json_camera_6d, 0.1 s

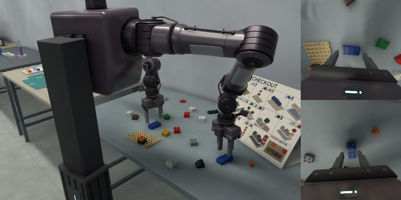R 300 202 1076, 6 93 37, 49 30 -82, 44. L 19 96 1394, 7 92 37, 81 -27 52, 76. Base. Camera 658, -7 -93 -37
{"right": {"position": [0.300, 0.202, 1.076], "rotation": [0.868, -0.234, 0.439, 0.493, 0.295, -0.818], "gripper": 0.044}, "left": {"position": [0.019, 0.096, 1.394], "rotation": [-0.583, -0.268, 0.767, 0.810, -0.269, 0.521], "gripper": 0.076}, "base": [0.000, 0.000, 0.000]}

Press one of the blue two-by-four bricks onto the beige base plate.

{"right": {"position": [0.299, 0.202, 1.077], "rotation": [0.868, -0.234, 0.439, 0.494, 0.295, -0.818], "gripper": 0.044}, "left": {"position": [0.018, 0.096, 1.394], "rotation": [-0.583, -0.268, 0.767, 0.810, -0.269, 0.521], "gripper": 0.076}, "base": [0.000, 0.000, 0.000]}
